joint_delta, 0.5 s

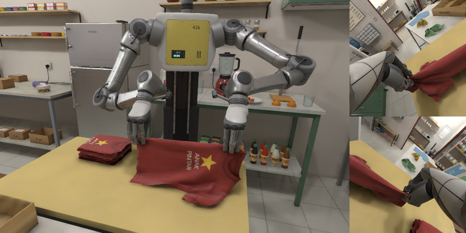R joints 13 30 -42 124 -7 -98 68, 524 -206 138, 5 -2 -100, 94 -34 5, 0, tips 17 41 135, 26 55 136, 5 54 136, -11 51 132. L joints 52 45 -76 111 22 -62 71, 629 88 155, 5 -2 -100, -94 33 -5, 2, tips 16 -37 135, 26 -54 136, 6 -56 136, -11 -53 132. Torso joints 850. Base. Camera 1266 -140 472, -95 7 -31, 7 100 2

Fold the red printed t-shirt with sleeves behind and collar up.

R496501499501493506503500t504534483i494479490m500490494r500500500 L497499500501489499502498t505463483i494520490m500511495r500501500 B500500500
